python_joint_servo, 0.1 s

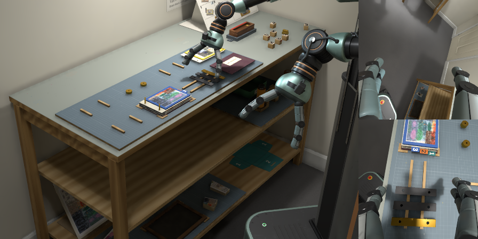R joints -21 34 94 57 -48 31, 392 -348 77, 42 31 -85, 72 -68 10, 126, tips 0 -73 145, 12 72 147, -12 72 147. L joints -40 70 138 7 -70 -143, 379 409 282, 55 31 -77, 80 -44 40, 126, tips 0 75 145, 12 -74 147, -12 -74 147. Torso joints 930. Base. Camera 798 1475 1008, -15 -83 -53, -99 17 1
right.servo_j([-0.370, 0.586, 1.632, 0.989, -0.830, 0.545])
right.gripper.move(0.126)
right.move_thumb(0.000, -0.073, 0.145)
right.move_index(0.012, 0.072, 0.147)
right.move_middle(-0.012, 0.072, 0.147)
left.servo_j([-0.698, 1.227, 2.413, 0.125, -1.226, -2.502])
left.gripper.move(0.126)
left.move_thumb(0.000, 0.075, 0.145)
left.move_index(0.012, -0.074, 0.147)
left.move_middle(-0.012, -0.074, 0.147)
torso.move(0.930)
base.move(0.000, 0.000, 0.000)

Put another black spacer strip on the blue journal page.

right.servo_j([-0.345, 0.571, 1.567, 1.069, -0.824, 0.511])
left.servo_j([-0.700, 1.229, 2.413, 0.125, -1.225, -2.499])
